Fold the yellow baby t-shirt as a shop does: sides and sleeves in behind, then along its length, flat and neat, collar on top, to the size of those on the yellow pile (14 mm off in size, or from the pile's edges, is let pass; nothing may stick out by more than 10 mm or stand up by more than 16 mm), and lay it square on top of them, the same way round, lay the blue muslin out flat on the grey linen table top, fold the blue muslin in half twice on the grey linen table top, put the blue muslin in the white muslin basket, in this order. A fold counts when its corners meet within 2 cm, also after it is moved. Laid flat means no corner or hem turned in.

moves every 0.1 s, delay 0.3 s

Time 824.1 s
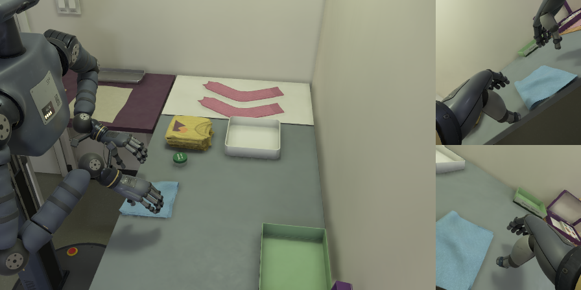C537 R445739483517598514598485487072t515503624i521590625m504590625r487591622l473591609e369720415 L425743537546587482416549523076t515499624i521408626m504408625r487407621l472406608e370698630

R498497474499496495500 L498509478502500502500
R498497475499496495500 L498510478502500502500
R498498476500496495500 L498511479501499503500
R498498477500497496500 L498511481501499503500
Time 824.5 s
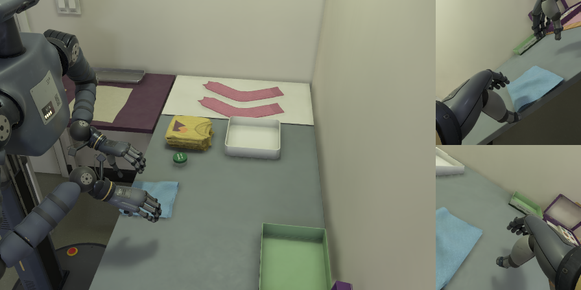C537 R445737472522596516597478493072t515503624i521590625m504590625r487591622l473591609e363711400 L424746528542589484414545523076t515499624i521408626m504408625r487407621l472406608e369708621

R498498478499497496500 L498511484502499503500
R498499481499496496500 L499511489502500503500
R498500484500496496500 L500511494501500502500e504505493
R498500486500498497500 L501511498501500502500
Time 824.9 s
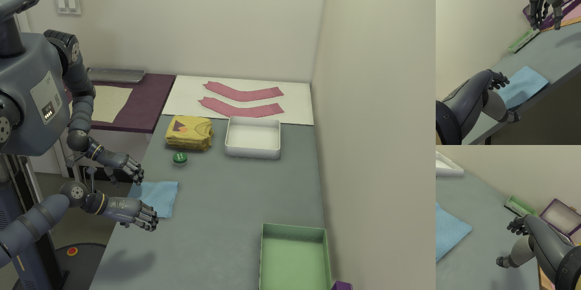C537 R444736461528594517596471499072t515503624i521590625m504590625r487591622l473591609e356699389 L423751518539591487412541523076t515499624i521408626m504408625r487407621l472406608e367716611

R498501487499499498500 L501510499501499502500
R499500489499499498500 L501510499501499502500
R499500491499498498500 L501509499
R499500494 L501507499501500501500
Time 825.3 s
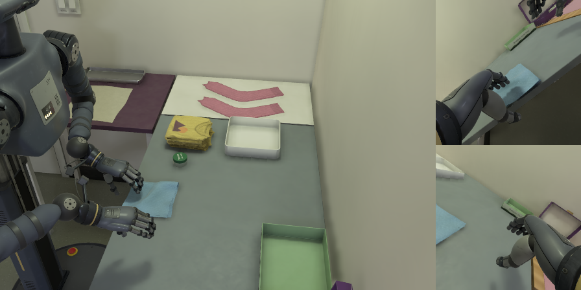C537 R443736453533593518594466504072t515503624i521590625m504590625r487591622l473591609e352689383 L423756515536593489410537524076t515499624i521408626m504408625r487407621l472406608e368718606

R499500497500499499500 L501505500
R500500499500500499500 L501503500
hold
R500500500
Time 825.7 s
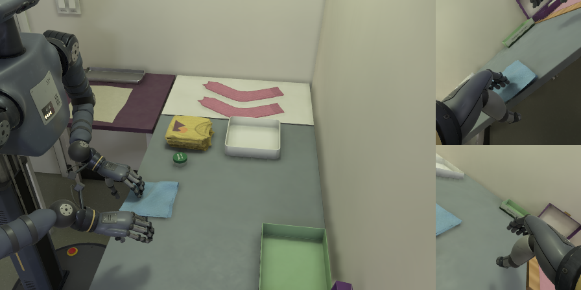C537 R443736449535592517593464507072t515503624i521590625m504590625r487591622l473591609e350685380 L423760515534594491409535524076t515499624i521408626m504408625r487407621l472406608e368719605

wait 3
L500501501
hold
L500501500
hold
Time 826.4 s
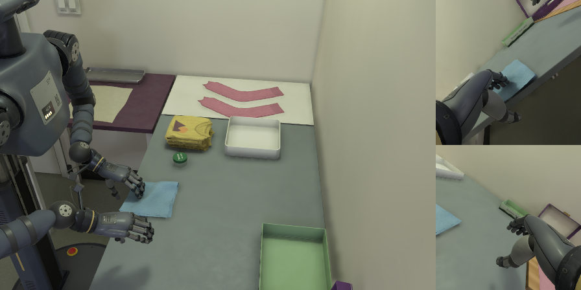C537 R443736449535592517593463507072t515503624i521590625m504590625r487591622l473591609e349684380 L423761515534594491409535524076t515499624i521408626m504408625r487407621l472406608e368719605

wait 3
L498500500
L496501500
L494501501
L493501501
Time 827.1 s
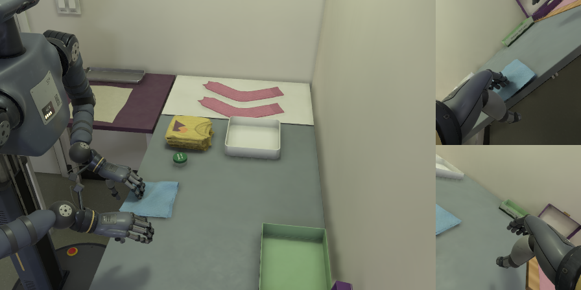C537 R443736449535592517593463507072t515503624i521590625m504590625r487591622l473591609e349684380 L423762515534594491409535524076t515499624i521408626m504408625r487407621l472406608e368719605

L492501501
L492502501
L492502501
L491501501
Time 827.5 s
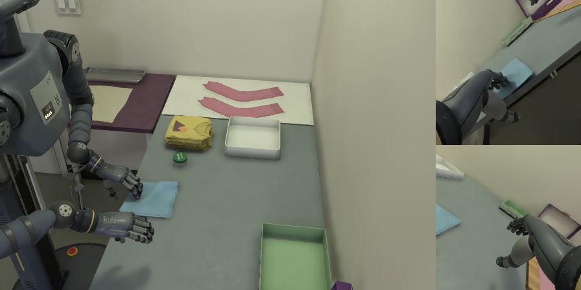C537 R443736449535592517593463507072t515503624i521590625m504590625r487591622l473591609e349684380 L421762515533594491409535524076t515499624i521408626m504408625r487407621l472406608e367719605

L491502501
L492503501i500501500
L492503501
L494503501m500503500
